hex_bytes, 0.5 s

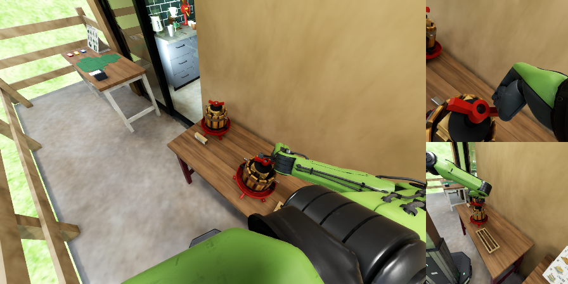R 302 615 377, 4 98 19, 51 -18 84, 0, tips 21 44 81, 17 48 125, 6 44 74, -10 40 66. Base. Head -23 53. Camera 899, 0 80 61, 100 0 0

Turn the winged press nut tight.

77550179E8FD7E58D1FFF800800800800800800800800800800800800800800800800800
